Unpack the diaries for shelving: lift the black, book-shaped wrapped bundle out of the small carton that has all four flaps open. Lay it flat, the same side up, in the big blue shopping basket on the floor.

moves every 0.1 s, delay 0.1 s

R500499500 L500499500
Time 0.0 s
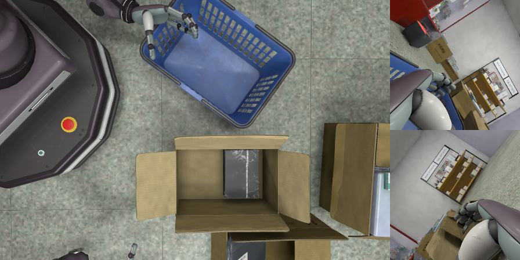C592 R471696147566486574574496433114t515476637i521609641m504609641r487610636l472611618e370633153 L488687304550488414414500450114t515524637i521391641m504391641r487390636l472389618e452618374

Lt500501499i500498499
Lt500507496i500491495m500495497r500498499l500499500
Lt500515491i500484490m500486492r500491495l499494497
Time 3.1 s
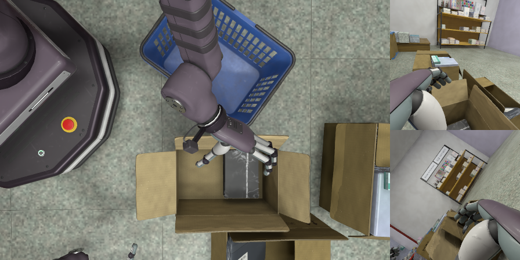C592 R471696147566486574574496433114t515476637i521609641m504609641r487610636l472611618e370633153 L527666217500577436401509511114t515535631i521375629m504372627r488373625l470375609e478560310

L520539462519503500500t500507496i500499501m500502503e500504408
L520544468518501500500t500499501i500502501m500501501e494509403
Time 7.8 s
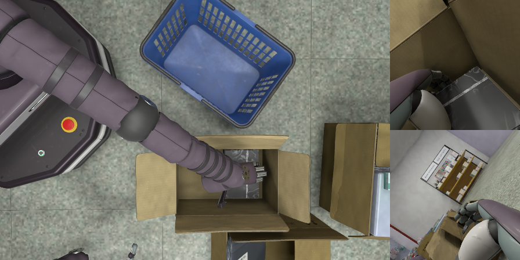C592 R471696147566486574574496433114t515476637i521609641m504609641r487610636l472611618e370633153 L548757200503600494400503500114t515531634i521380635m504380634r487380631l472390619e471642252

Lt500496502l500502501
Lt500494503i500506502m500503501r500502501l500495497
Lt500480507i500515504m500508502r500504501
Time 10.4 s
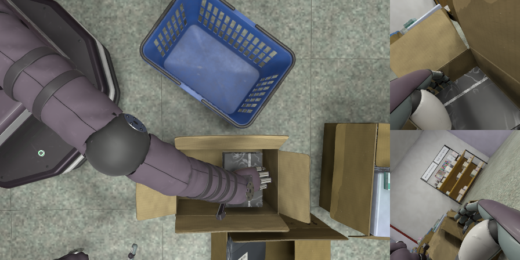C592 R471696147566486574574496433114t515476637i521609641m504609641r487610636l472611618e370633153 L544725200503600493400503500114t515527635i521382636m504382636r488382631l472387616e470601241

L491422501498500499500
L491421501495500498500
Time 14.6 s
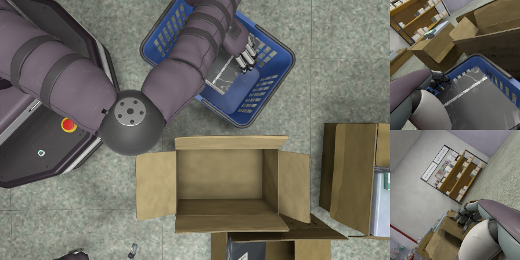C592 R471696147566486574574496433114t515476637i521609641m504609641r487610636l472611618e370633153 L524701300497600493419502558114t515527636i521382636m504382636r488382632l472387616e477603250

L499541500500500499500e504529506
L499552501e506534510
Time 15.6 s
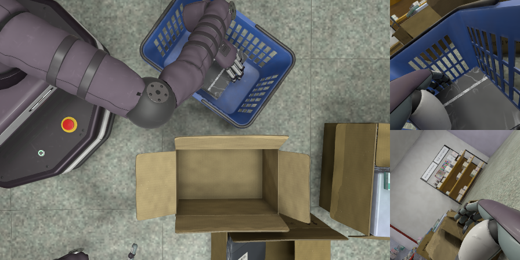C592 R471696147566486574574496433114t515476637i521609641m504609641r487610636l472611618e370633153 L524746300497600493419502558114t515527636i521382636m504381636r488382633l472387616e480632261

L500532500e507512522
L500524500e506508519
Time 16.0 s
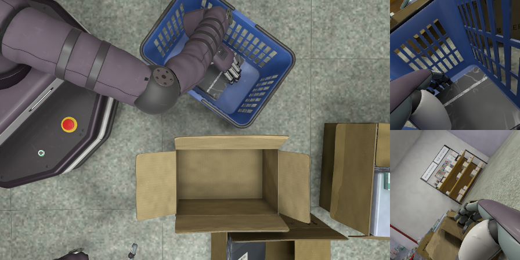C592 R471696147566486574574496433114t515476637i521609641m504609641r487610636l472611618e370633153 L524756300498600493419502558114t515527636i521382636m504381636r488382633l472387616e482636267

hold
L500499500
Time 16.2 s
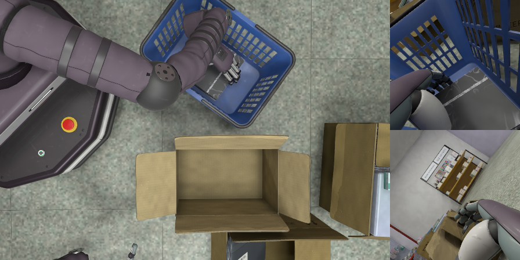C592 R471696147566486574574496433114t515476637i521609641m504609641r487610636l472611618e370633153 L524757300498600493419503559114t515527636i521382636m504381636r488382633l472387616e482636268

hold
Lt499467507i499527504r500512503
hold
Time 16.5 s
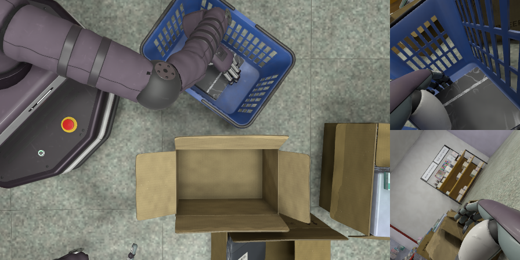C592 R471696147566486574574496433114t515476637i521609641m504609641r487610636l472611618e370633153 L524757300498600493419503559114t515527636i521382636m505381636r488381632l472387616e482636268

L500501500t499476506i499520504m500511501r500509502
Lt500492503i500507502m500504501r500503501
Lt500501499i500499499m500499499r500499499l500499499
Lt499503498i500497498m500497498r500497498l500497498
Lt499504498i500495496m500495496r500495496l499494497
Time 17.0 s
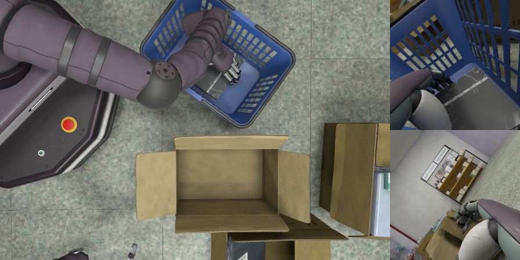C592 R471696147566486574574496433114t515476637i521609641m504609641r487610636l472611618e370633153 L524758300498600493419503559114t515529634i521380635m505380635r488380631l472386615e482636269

Lt506513491i500490492m500492493r500491492l498488491
Lt501513490i500493494m500494495r500493494l499489492
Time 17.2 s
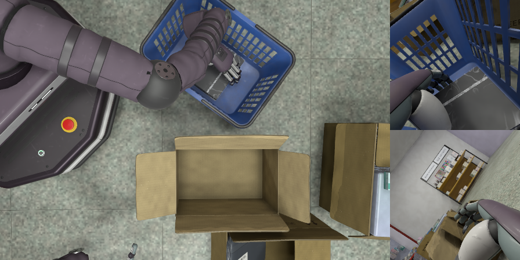C592 R471696147566486574574496433114t515476637i521609641m504609641r487610636l472611618e370633153 L524758300498600493419502558114t516534632i521376631m505376631r488376628l471379612e482636269

Lt498507494i500497498m500497498r500496496l500495496
L500497500t496501498l500496496
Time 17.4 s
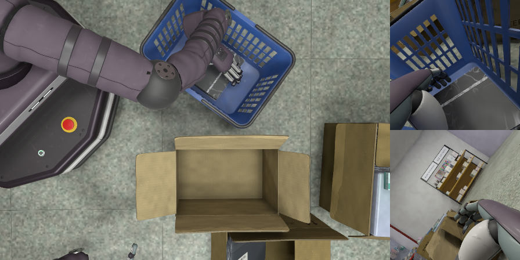C592 R471696147566486574574496433114t515476637i521609641m504609641r487610636l472611618e370633153 L524758300498600493419502558114t517542625i521372628m505372629r488372624l470374608e482636269

L500489500t499499501r500501500
L500478500
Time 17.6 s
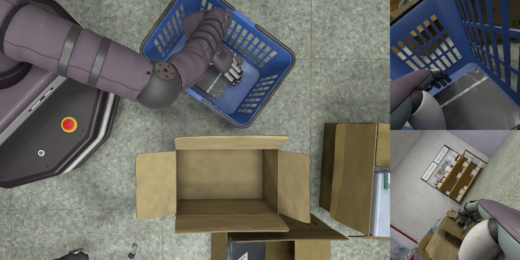C592 R471696147566486574574496433114t515476637i521609641m504609641r487610636l472611618e370633153 L524757300498600493419502558114t515542626i521373629m505373629r488372624l470375609e483635268

L500463500i500501500
L499450500
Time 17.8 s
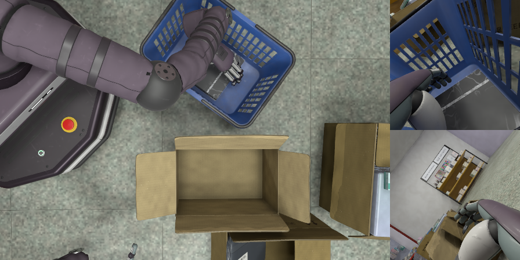C592 R471696147566486574574496433114t515476637i521609641m504609641r487610636l472611618e370633153 L524753300498600493419502558114t516542626i521373629m505373629r488372624l470376609e483632267

L498439500500500499500e502457482
L497433500499500498500e500455482
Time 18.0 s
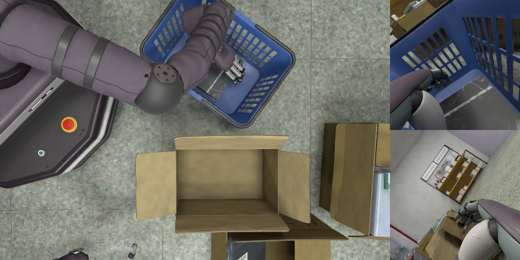C592 R471696147566486574574496433114t515476637i521609641m504609641r487610636l472611618e370633153 L524743300499600493419503558114t516541626i521374629m505373629r488372624l470376609e484625264

L494429500498500495500e499451485
L490427500496500492500e498451487
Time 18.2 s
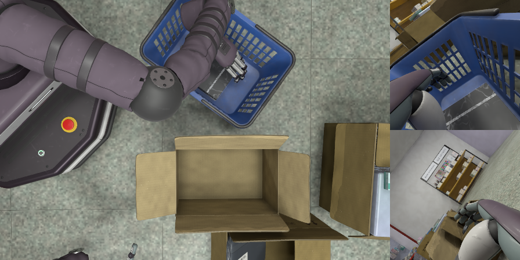C592 R471696147566486574574496433114t515476637i521609641m504609641r487610636l472611618e370633153 L524732300501600493419505558114t516541626i521374629m505373629r488372624l470376609e484617261

L486426501495500489500
L483427501495500487500
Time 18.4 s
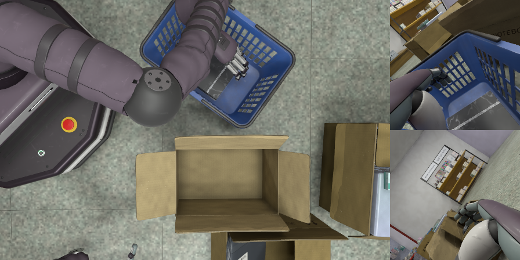C592 R471696147566486574574496433114t515476637i521609641m504609641r487610636l472611618e370633153 L522721300507599491419511558114t516541626i521374629m505373629r488372624l470376609e483609259

L482427501494500486500
L482428501494499485500e495453501
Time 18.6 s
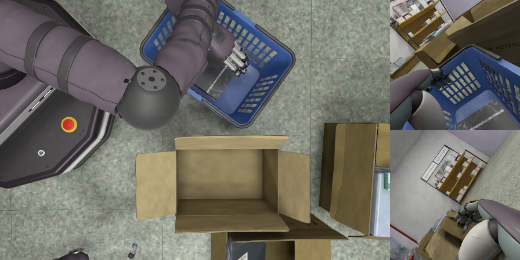C592 R471696147566486574574496433114t515476637i521609641m504609641r487610636l472611618e370633153 L520709300514598488420519558114t516541626i521374629m505373629r488372624l470376609e483601259

L482431501494499485500e494457503
L483435501494499486500e493461502
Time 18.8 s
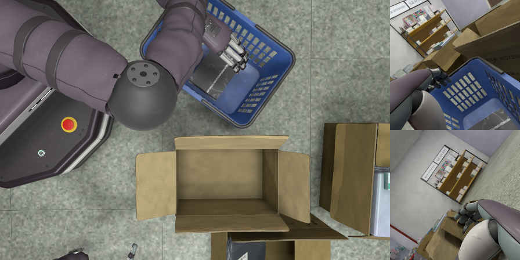C592 R471696147566486574574496433114t515476637i521609641m504609641r487610636l472611618e370633153 L518698300523596485422527556114t516541626i521374629m505373629r488372624l470376609e482593259

L486447501495500489500
L490460501496500492500
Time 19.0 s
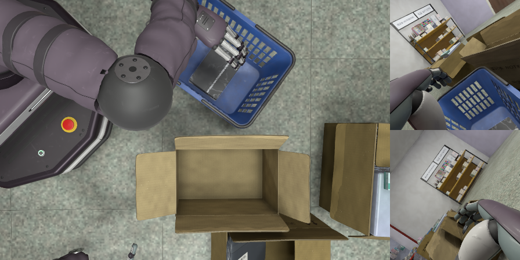C592 R471696147566486574574496433114t515476637i521609641m504609641r487610636l472611618e370633153 L515688300530594483424534555114t516541626i521374629m505373629r488372624l470376609e480588259

L494476501497500495500
L497487501
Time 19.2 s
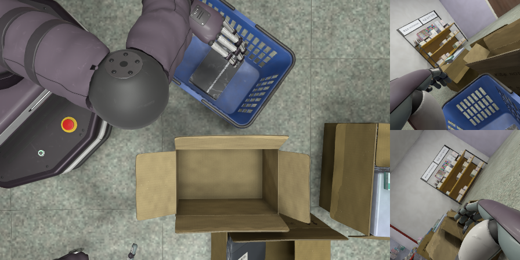C592 R471696147566486574574496433114t515476637i521609641m504609641r487610636l472611618e370633153 L514683300533592481425538555114t516541626i521374629m505373629r488372624l470376609e480585260

hold
hold
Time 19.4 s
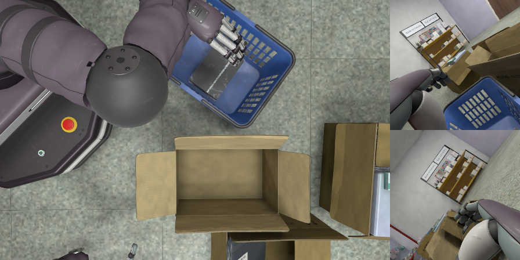C592 R471696147566486574574496433114t515476637i521609641m504609641r487610636l472611618e370633153 L514682300534592480426539554114t516541626i521374629m505373629r488372624l470376609e480584260

hold
hold
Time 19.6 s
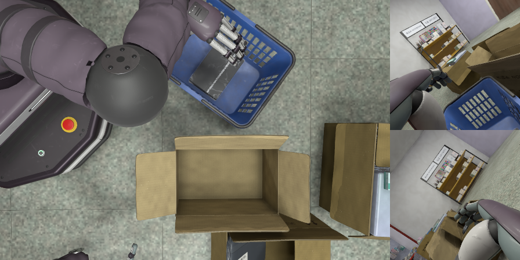C592 R471696147566486574574496433114t515476637i521609641m504609641r487610636l472611618e370633153 L514682300534592480426539554114t516541626i521374629m505373629r488372624l470376609e480584261

hold
hold
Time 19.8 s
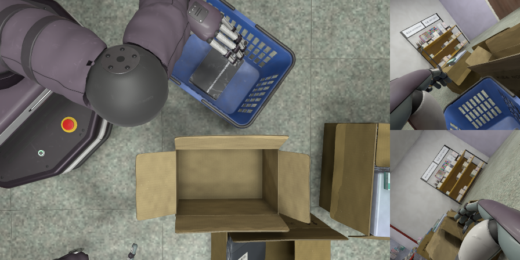C592 R471696147566486574574496433114t515476637i521609641m504609641r487610636l472611618e370633153 L514682300534592480426539554114t516541626i521374629m505373629r488372624l470376609e480584261

hold
hold
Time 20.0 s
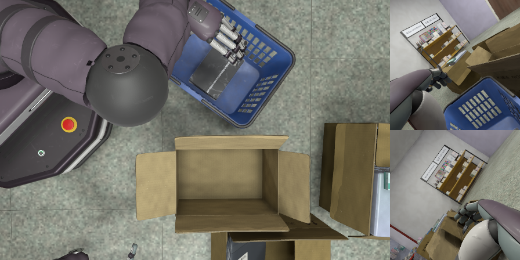C592 R471696147566486574574496433114t515476637i521609641m504609641r487610636l472611618e370633153 L514682300534592480426539554114t516541626i521374629m505373629r488372624l470376609e480584261

hold
hold
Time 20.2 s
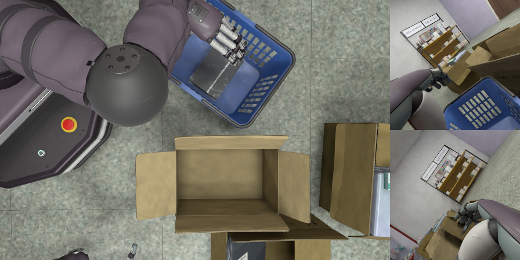C592 R471696147566486574574496433114t515476637i521609641m504609641r487610636l472611618e370633153 L514682300534592480426539554114t516541626i521374629m505373629r488372624l470376609e480584261

done
